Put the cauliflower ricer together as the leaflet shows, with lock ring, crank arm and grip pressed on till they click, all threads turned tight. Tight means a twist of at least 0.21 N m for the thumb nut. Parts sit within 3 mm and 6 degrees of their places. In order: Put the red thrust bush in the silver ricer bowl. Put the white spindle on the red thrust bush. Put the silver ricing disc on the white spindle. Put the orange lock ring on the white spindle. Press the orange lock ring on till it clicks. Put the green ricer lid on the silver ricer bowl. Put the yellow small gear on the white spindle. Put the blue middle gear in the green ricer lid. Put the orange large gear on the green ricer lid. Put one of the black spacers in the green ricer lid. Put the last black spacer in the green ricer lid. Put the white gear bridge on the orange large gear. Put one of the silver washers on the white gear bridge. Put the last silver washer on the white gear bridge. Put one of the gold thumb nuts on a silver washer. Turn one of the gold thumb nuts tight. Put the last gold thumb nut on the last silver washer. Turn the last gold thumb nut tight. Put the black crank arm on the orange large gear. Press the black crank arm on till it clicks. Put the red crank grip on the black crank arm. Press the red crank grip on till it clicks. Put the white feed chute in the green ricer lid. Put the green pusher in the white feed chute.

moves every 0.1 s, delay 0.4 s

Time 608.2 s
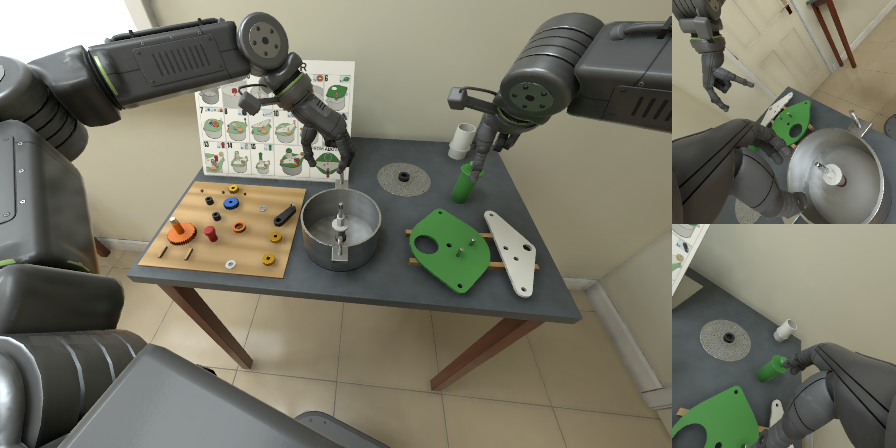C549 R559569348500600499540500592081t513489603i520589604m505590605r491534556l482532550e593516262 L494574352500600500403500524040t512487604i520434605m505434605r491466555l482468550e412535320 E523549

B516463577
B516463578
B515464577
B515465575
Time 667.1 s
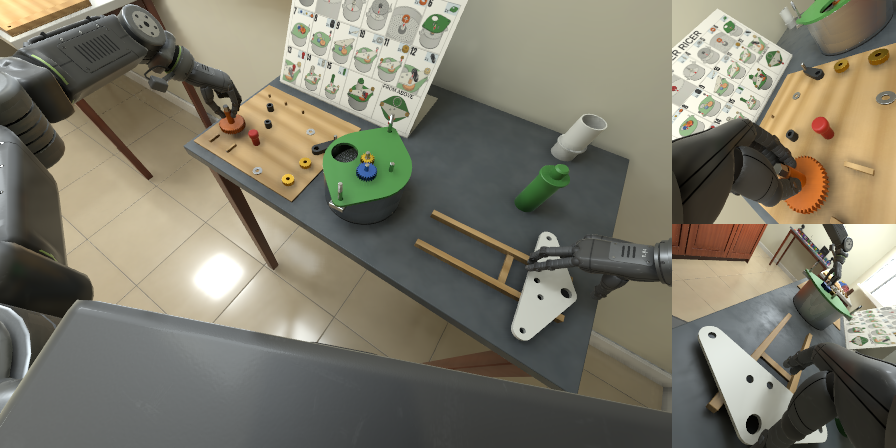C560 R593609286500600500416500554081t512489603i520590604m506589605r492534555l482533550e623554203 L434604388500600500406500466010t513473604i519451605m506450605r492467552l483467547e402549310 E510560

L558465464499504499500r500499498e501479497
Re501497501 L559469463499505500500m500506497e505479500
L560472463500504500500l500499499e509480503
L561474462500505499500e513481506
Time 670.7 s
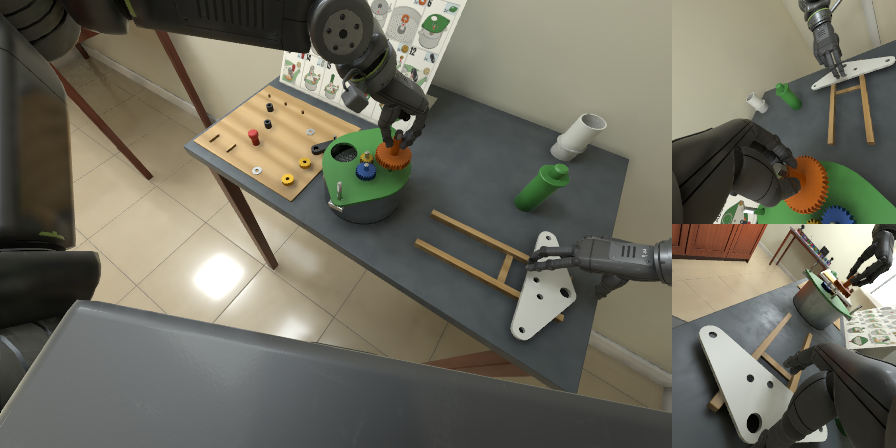C560 R593609286500600500416500554081t512489603i520590604m506589605r492534555l482533550e622554203 L523579335501600500401501486008t513472604i520452605m505450605r491464547l482465543e428520317 E510560

L499514499
L499516499t502490497i498505498m500507497
L499511499t501493498i499503499m500506498
hold
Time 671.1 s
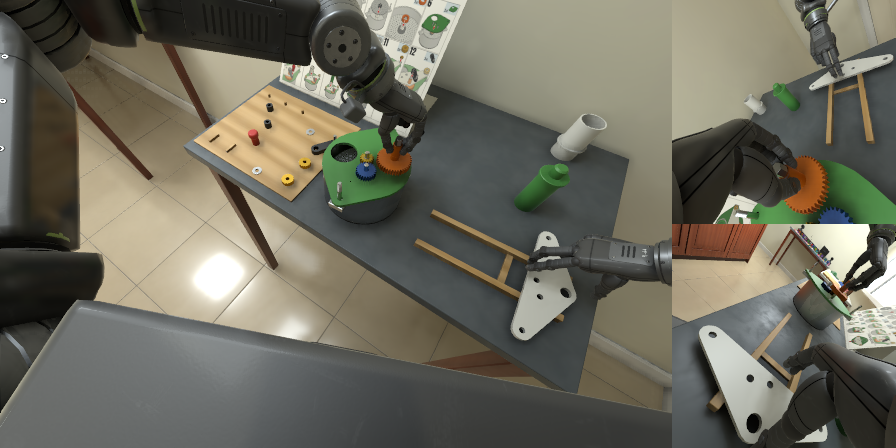C560 R593609286500600500416500554081t512489603i520590604m506589605r492534555l482533550e622554203 L524582335503600500401503488008t513472604i520452605m505450605r491464547l482465543e428523318 E510560

hold
Lt501491497i499503499
Lt500492498m500504498
Lt500490497m500505497
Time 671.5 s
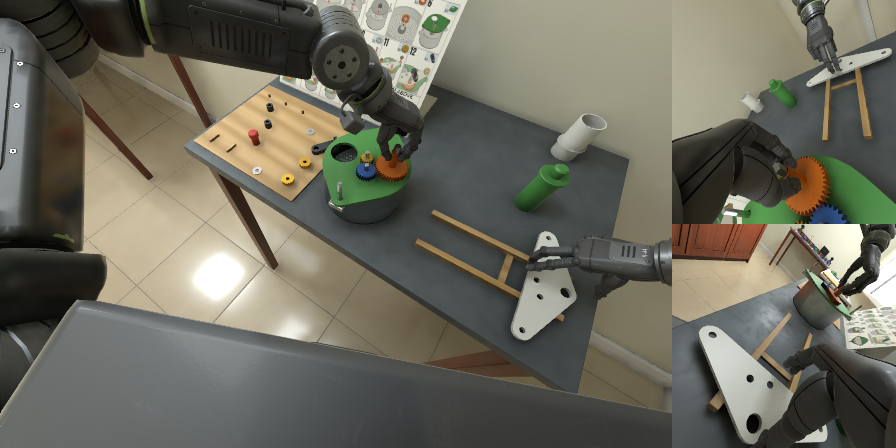C560 R593609286500600500416500554081t512489603i520590604m506589605r492534555l482533550e622554203 L524587335503600500401503488009t513473604i520452605m505450605r491464547l482465543e429525319 E510560

Lt500492498m500504498
Lt500497500i500501500m500501500
L499499500t500501500i500499500m500499500
Lt500501500i500498500m500499500
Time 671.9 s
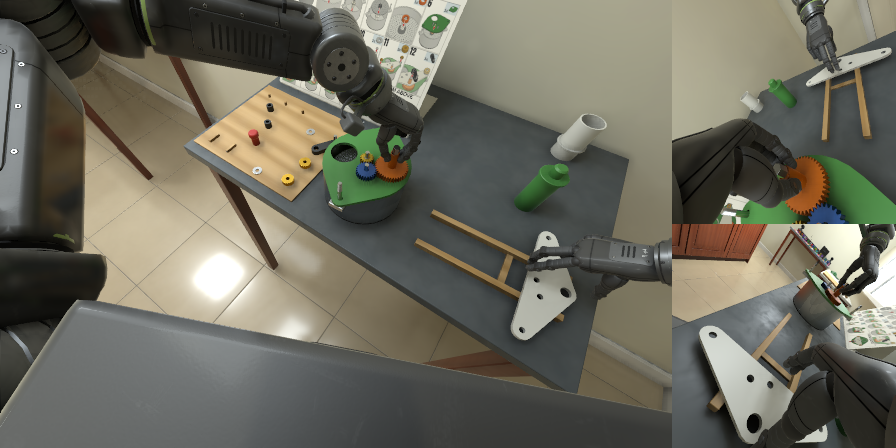C560 R593609286500600500416500554081t512489603i520590604m506589605r492534555l482533550e622554203 L524587335503600500401503488009t513473604i520452605m505451605r491464547l482465543e429525319 E510560

Lt500501500i500498500m500498500
Lt500502500i500497500m500497500
L499497499t500505499i500493500m500493500r500501501l500500501
L499488499t500509499i500490500m500490500r501502503l500501503
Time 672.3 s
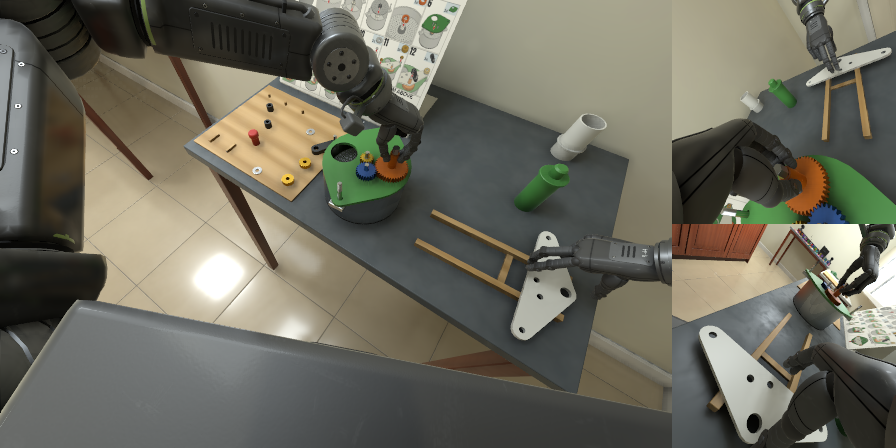C560 R593609286500600500416500554081t512489603i520590604m506589605r492534555l482533550e622554203 L524587335503600500401503488012t513475605i520451605m505450605r491464547l482465543e429525319 E510560

L497476501t500506500r500501505e496490496
L487465508t499503500i500495500l501501504e488489493
L476460517500499500500t499498501i500500501m500501500r500500502l500500503
L463467528i500501500r500500502
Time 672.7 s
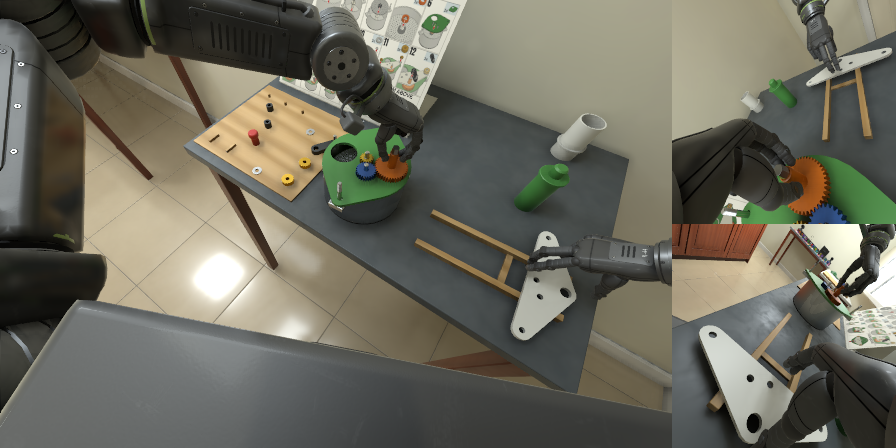C560 R593609286500600500416500554081t512489603i520590604m506589605r492534555l482533550e622554203 L524587335503600500401503488020t513478604i520446605m505445605r491465548l481465543e429525319 E510560

L453477537500499500500t500498500i500501500
L446490542500499501500r500500502l500500501
L444498544r500500502e472516493
L443506544500499501500e476517494
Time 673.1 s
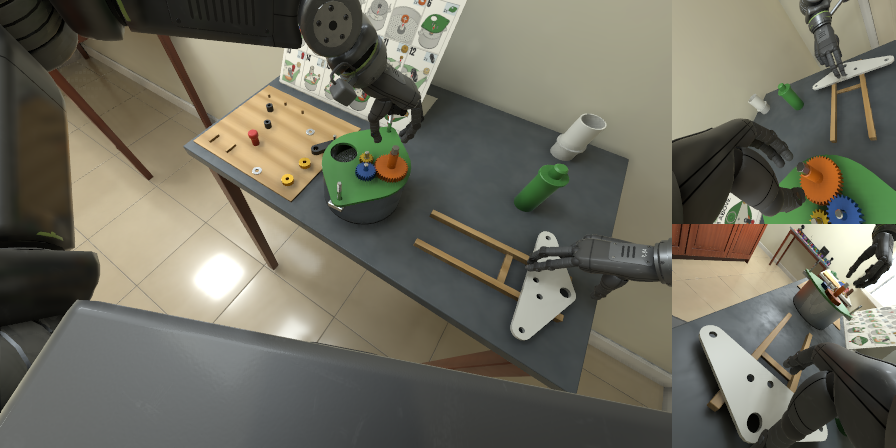C560 R593609286500600500416500554081t512489603i520590604m506589605r492534555l482533550e622554203 L520576339503600500401503488030t512482605i520440606m505440605r491466552l482466548e425522317 E510560

L443510544500499501500e480518495
L443515543500498501500r500500501l501501501e484519497
L444518543e488519498
L445521543500498501500e493518500
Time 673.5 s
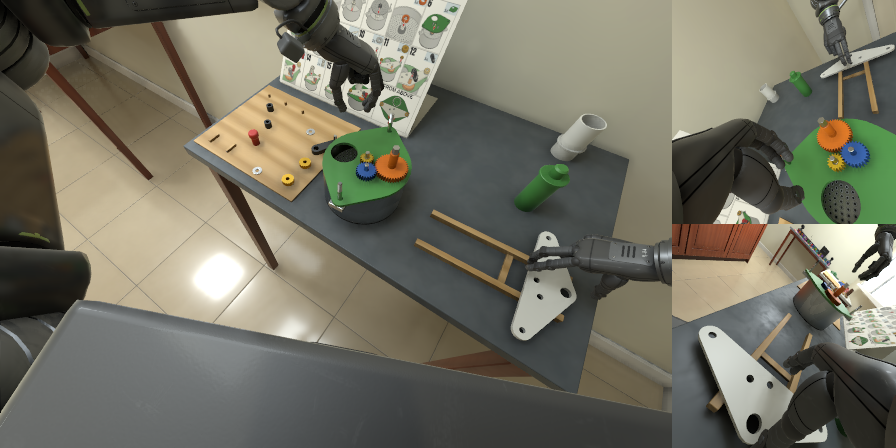C560 R593609286500600500416500554081t512489603i520590604m506589605r492534555l482533550e622554203 L504573352502600500401502487027t513481604i520441605m505441605r492466554l481466549e416527315 E510560

L446524542
L446526541501498501500
L447529540
L449533540
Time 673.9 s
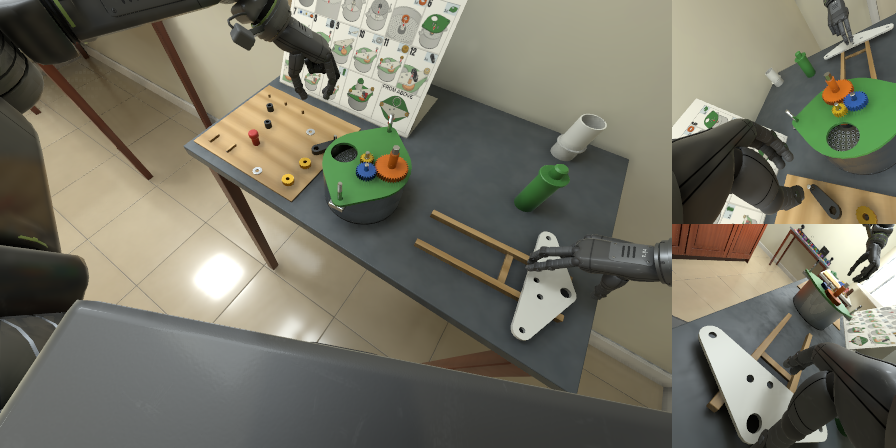C560 R593609286500600500416500554081t512489603i520590604m506589605r492534555l482533550e622554203 L486578366502600500401502485027t513481604i520441605m505441605r492466555l482467550e410532313 E510560

L452537538500499501500
L457543533
L464547527501499502500
L477546517
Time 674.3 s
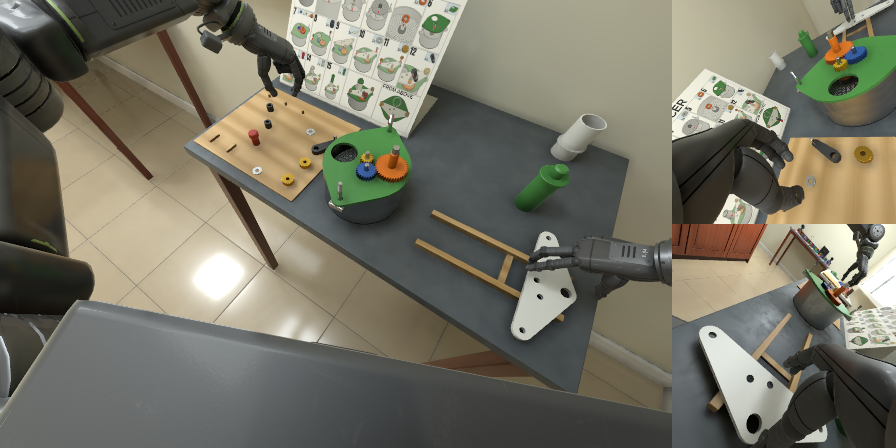C560 R593609286500600500416500554081t512489603i520590604m506589605r492534555l482533550e622554203 L469586380501600500401501484027t513481604i520441605m505441605r492466555l482467550e409539314 E510560

L488540509501499501500
L495527503
Le507506503
hold
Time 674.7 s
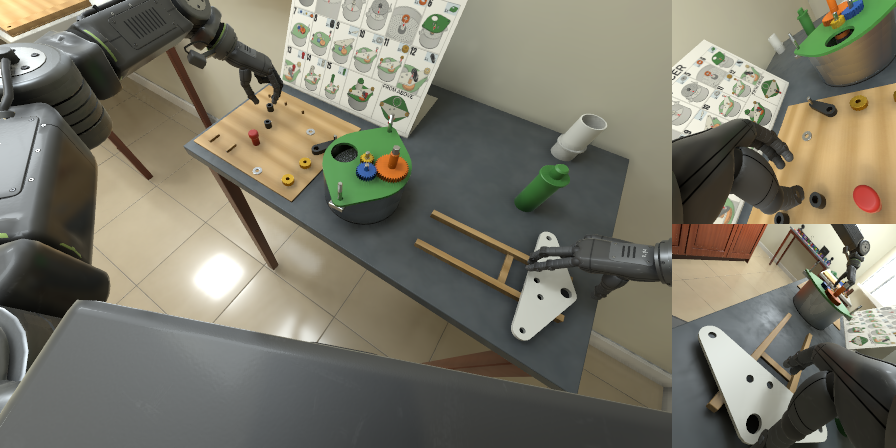C560 R593609286500600500416500554081t512489603i520590604m506589605r492534555l482533550e622554203 L456600391501600499401501483027t513481604i520441605m505441605r492466555l482467550e415548317 E510560

hold
hold
hold
L499508498
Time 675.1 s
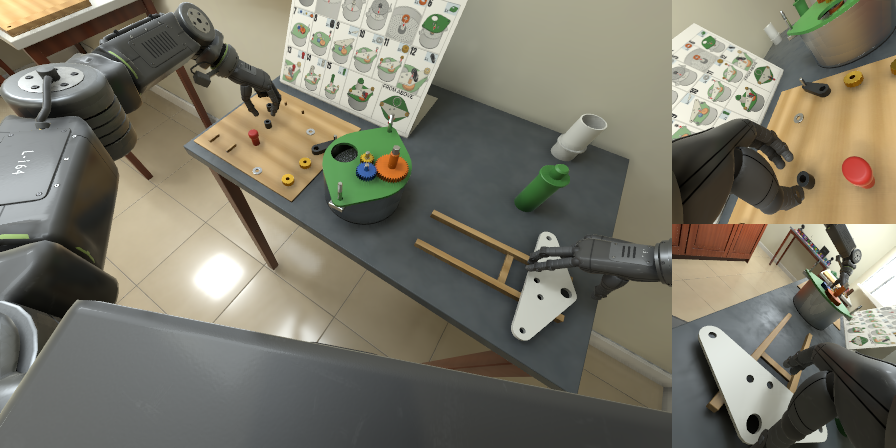C560 R593609286500600500416500554081t512489603i520590604m506589605r492534555l482533550e622554203 L454608392501600500402500482027t513481604i520441605m505441605r492466555l482467550e419554319 E510560

L499516497
L498520496
L498520497
hold
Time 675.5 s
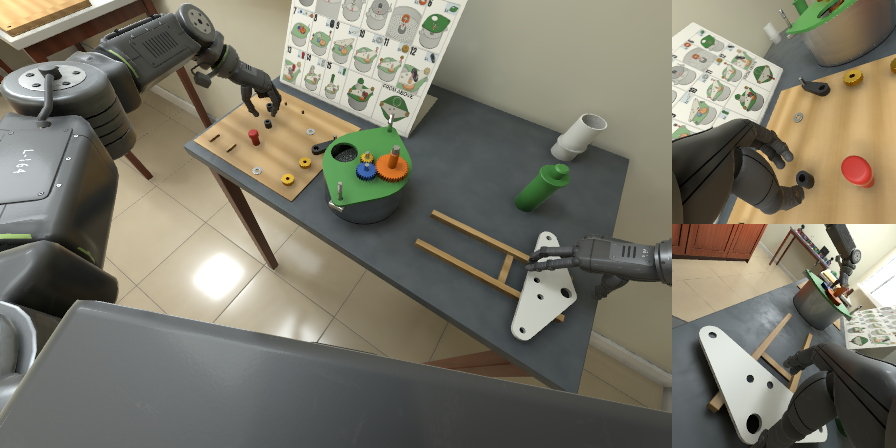C560 R593609286500600500416500554081t512489603i520590604m506589605r492534555l482533550e622554203 L454609392500600500402500482027t513481604i520441605m505441605r492466555l482467550e420553319 E510560

L499507498
hold
Lt500498500i500502500m500503500
L500500499t500495500i500505500m500505500
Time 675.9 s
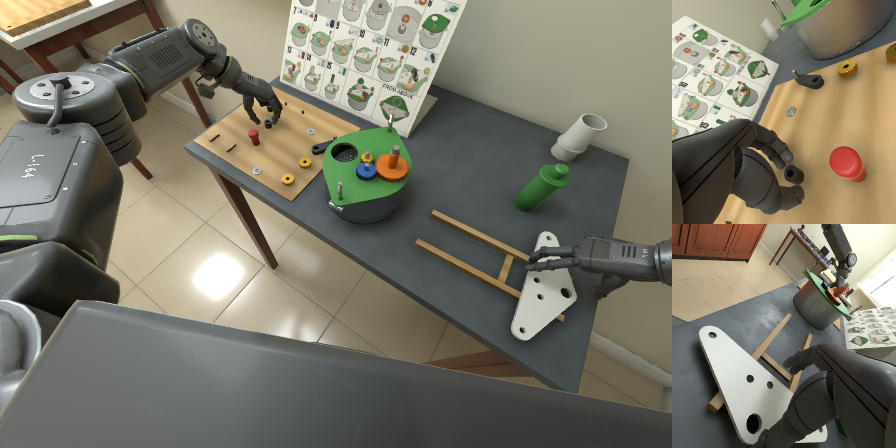C560 R593609286500600500416500554081t512489603i520590604m506589605r492534555l482533550e622554203 L454615392500600500402500482027t513481604i520441605m505441605r492466555l482467550e420556319 E510560

Lm500505500
Lt500496500i500505500m500505500
Lt500496500i500505500m500505500
Li500505500m500505500
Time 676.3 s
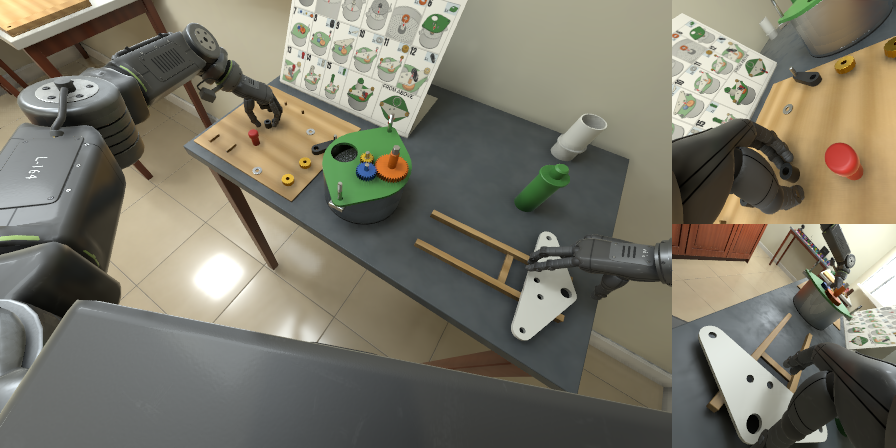C560 R593609286500600500416500554081t512489603i520590604m506589605r492534555l482533550e622554203 L454616392500600500402500482025t513480604i520442605m505442605r492466555l482467550e420557319 E510560

Lt500498500i500505500m500505500
Lt500497499i500501499m500502499
Lt501491498i499502499m500503498r500500498l500500499
Lt501486496i499503498m500504497l500500498
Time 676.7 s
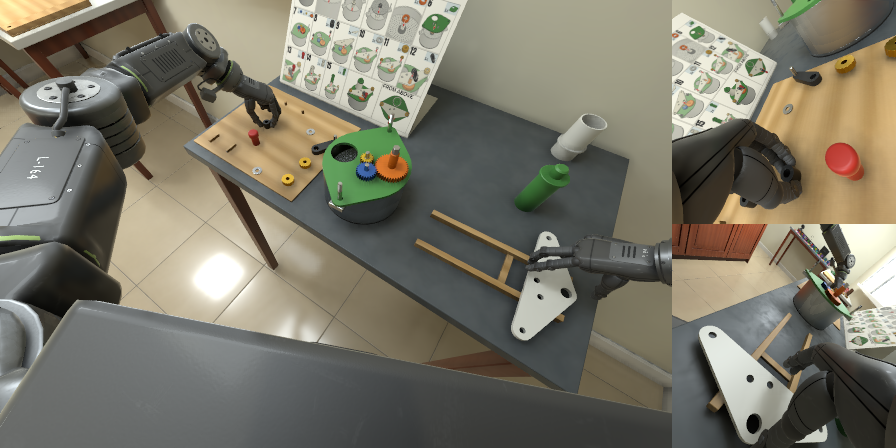C560 R593609286500600500416500554081t512489603i520590604m506589605r492534555l482533550e622554203 L454616392500600500402500482014t513475604i520448605m505448606r492466555l482467550e420557319 E510560

L499497498t501488496r500500497l501500498
L500489498t501488496i499506498m499507497l501500498
L503478497r500500498l501500498
L514464493t500490497r500500498l500500498e489476497
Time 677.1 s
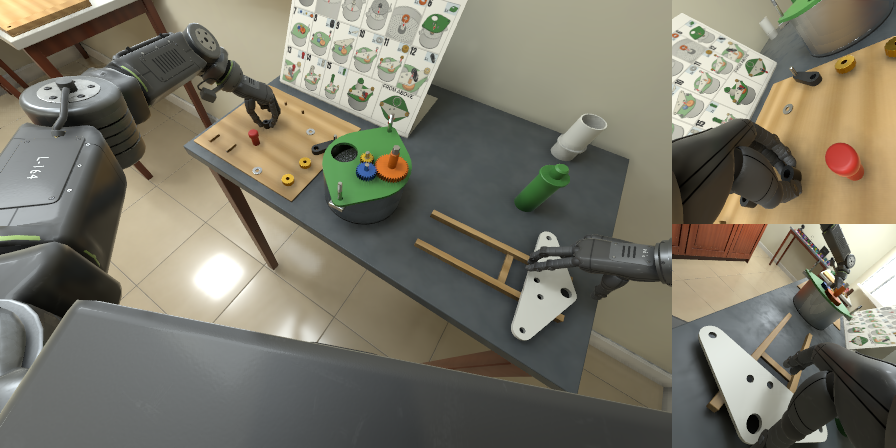C560 R593609286500600500416500554081t512489603i520590604m506589605r492534555l482533550e622554203 L454616392500600500402500482012t513474604i520449605m505449605r492466555l482467549e420557319 E510560

L527454488500501500500e488470497
L538449482t500489497r500500498l500500498
L547450478500502500500
L552453476500502500500r500500498l500499498
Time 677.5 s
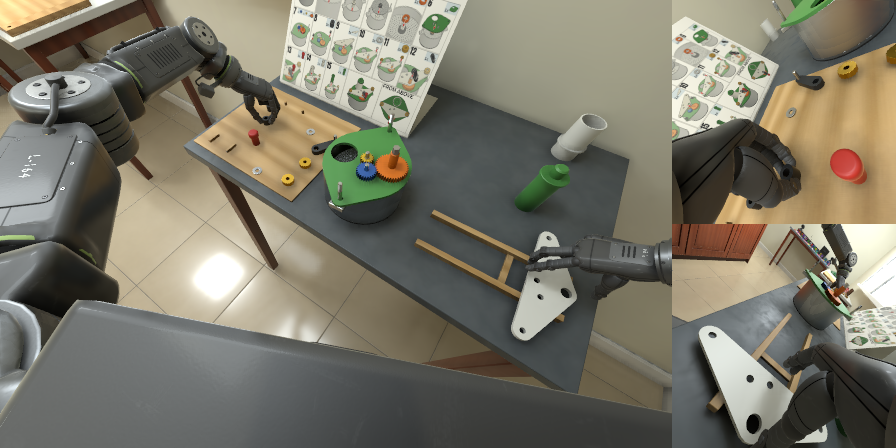C560 R593609286500600500416500554081t512489603i520590604m506589605r492534555l482533550e622554203 L454612391500600500402500482011t513473604i520449605m505449605r492466552l483467547e419556318 E510560

L556456475
L558459474500502500500e512475503
L559462473499503499500r500499499l500499499e517476504
L560465473e522478506
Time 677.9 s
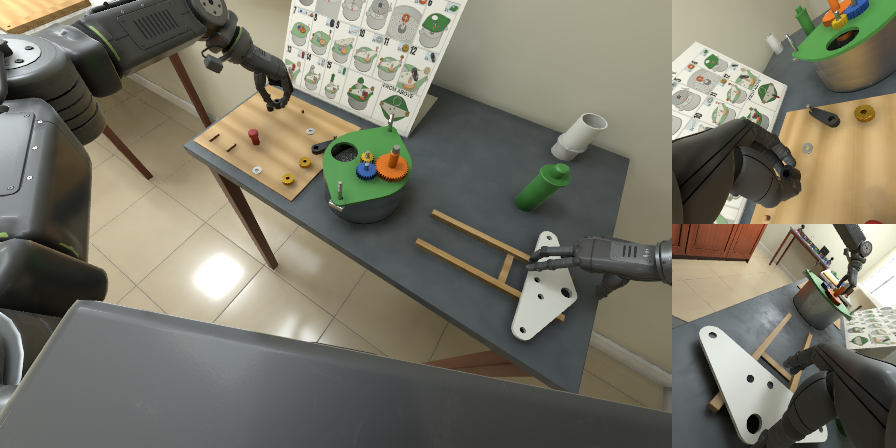C560 R593608286500600500416500554081t512489603i520590604m506589605r492534555l482533550e622554203 L466596387500600500401500483011t513473604i520450605m505450605r492466550l482467545e415546317 E510560

L561467472499503499500e526478506
L562470472500503500500
L563472472r500499499
L565477472500502499500
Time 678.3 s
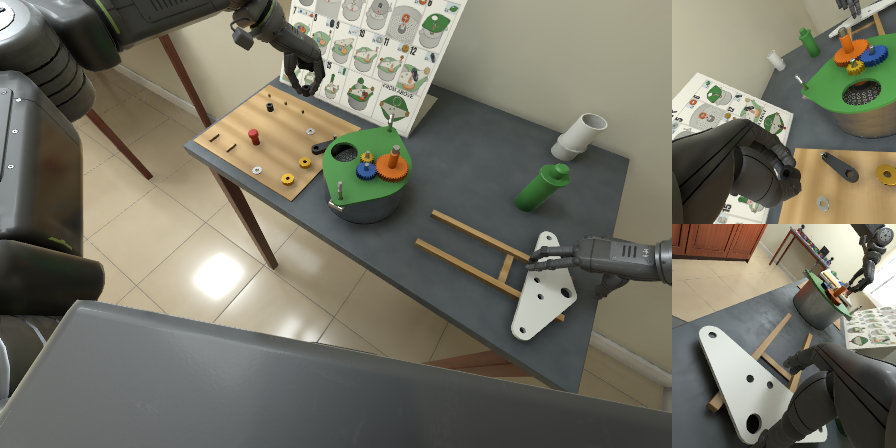C560 R593609286500600500416500554081t512489603i520590604m506589605r492534555l482533550e622554203 L485584379499600500401500486011t513473604i520450605m505450605r492466548l482466543e418538318 E510560

L565483471500502499500e540485505
L557495474
L546508479
L529521486500501500500
